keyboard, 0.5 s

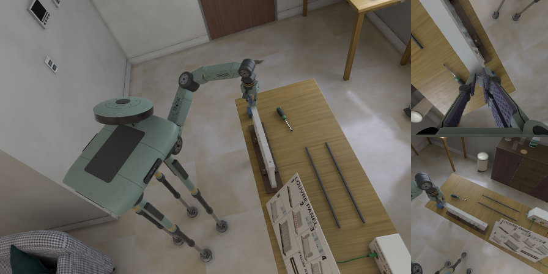R -26 1103 987, 0 100 0, -91 0 42, 14. Base. Camera 2170, -21 79 58, 97 26 0

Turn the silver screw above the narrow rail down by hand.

> a3 w1 q24
